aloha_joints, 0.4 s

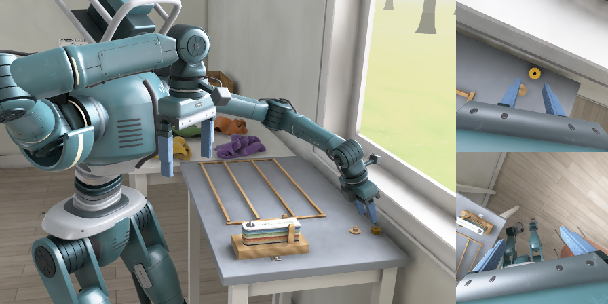R joints 130 46 -100 109 -58 98 -116, 377 -179 359, 0 0 -100, 0 -100 0, 110. L joints 65 51 -74 81 -130 82 85, 566 407 64, 25 34 -91, 81 -59 0, 44. Torso joints 414. Base. Camera 876 -859 668, -49 81 -33, 85 53 3
[1.138, 0.894, -1.283, 1.410, -2.261, 1.424, 1.487, 0.40, 2.263, 0.794, -1.752, 1.910, -1.012, 1.713, -2.030, 1.00, 0.414, 0.000, 0.000, 0.000]

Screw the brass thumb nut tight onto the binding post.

[1.082, 0.981, -1.330, 1.510, -2.408, 1.210, 1.361, 0.40, 2.263, 0.794, -1.752, 1.910, -1.012, 1.713, -2.029, 1.00, 0.414, 0.000, 0.000, 0.000]
